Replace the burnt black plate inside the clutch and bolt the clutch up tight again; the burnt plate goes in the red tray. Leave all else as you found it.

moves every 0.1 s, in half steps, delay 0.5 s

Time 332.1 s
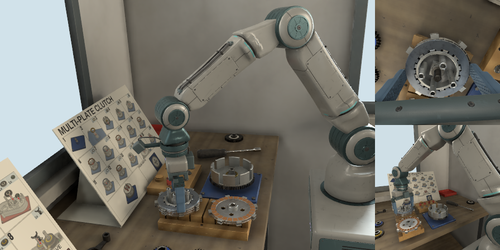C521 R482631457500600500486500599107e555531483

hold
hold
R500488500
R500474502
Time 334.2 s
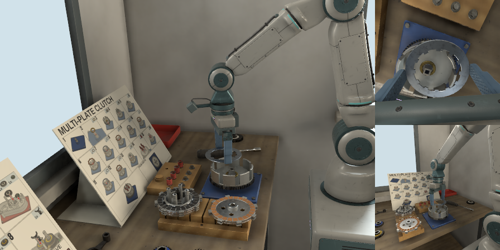C521 R517622503499600500485500599107e591517492

R516580522
R504566506
R502544500
R502520500
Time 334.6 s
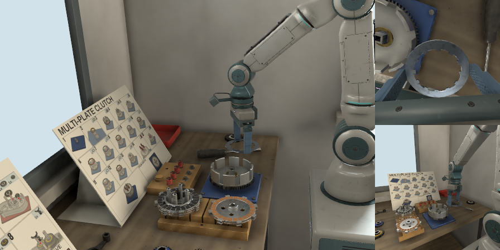C521 R533626523499600500486500599107e598516493

R500506500
hold
hold
hold
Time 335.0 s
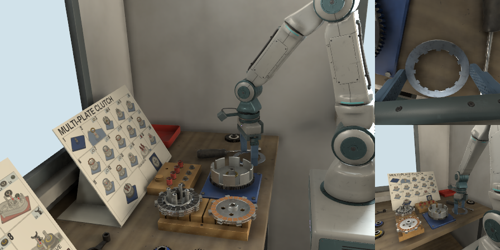C521 R538641530500600500486500599107e589518499

R498500500
R498502500
R498506500
R500508500
R500508500
R500508500
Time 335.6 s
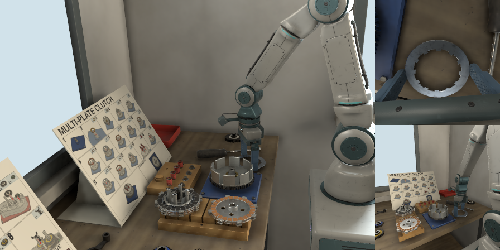C521 R538644530500600500486500599107e587518500

R500508500
R500500500
hold
hold
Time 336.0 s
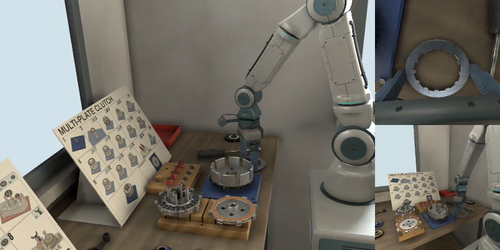C521 R538645530500600500486500599107e585519501

hold
hold
hold
R500500500500500500510
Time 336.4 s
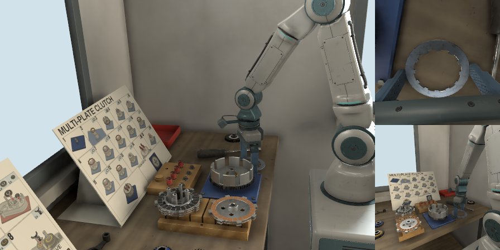C521 R538646530499600500486500599107e585519501

R502500500
hold
R500500500500500498500
R500500500
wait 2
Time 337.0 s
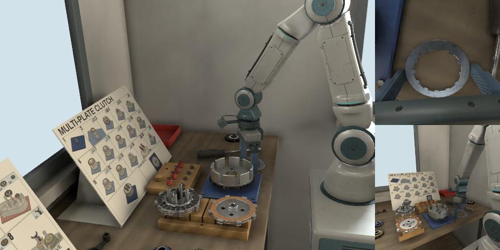C521 R538646530499600500486500599110e585519501

R500478500
R498450498
R492420492
R482406480
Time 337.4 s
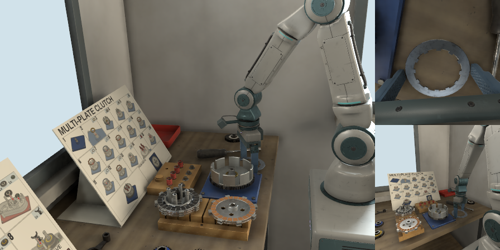C521 R538646530500600500486500599110e584519501

R460422456
R440448430
R424474412
R416488404
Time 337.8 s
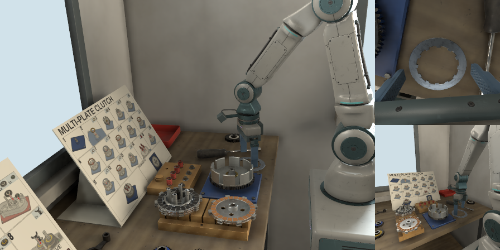C521 R538639529500600500486500599110e589518499

R414492400
R414492400
R416492400
R414494402
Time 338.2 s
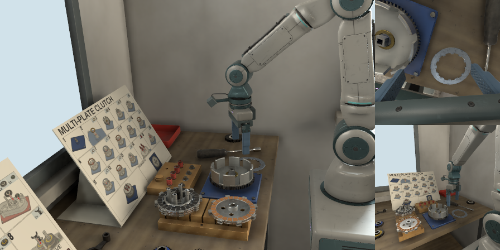C521 R528624518500600500486500599110e597516493

R414494400
R414492400
R416492402500500502500
R418494406
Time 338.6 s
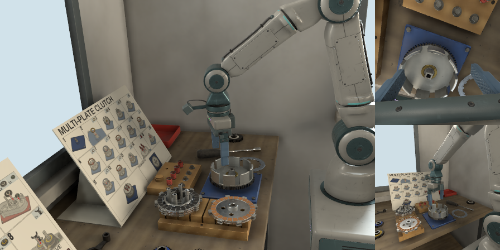C521 R511622496501600500486500599110e587518492

R428496418
R444502434
R466512460
R484522482
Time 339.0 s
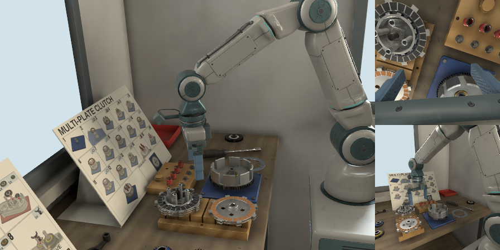C521 R492620474501600500486500599110e571522489

R494516494
hold
R500500502
R500500502
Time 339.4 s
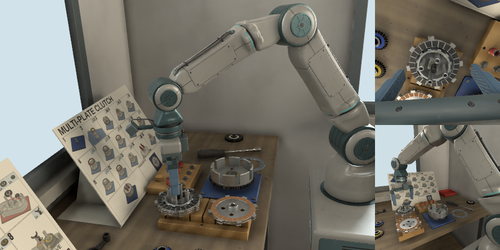C521 R479620457500600500486500599110e557529484

hold
hold
R496510500
R490522502500498500500
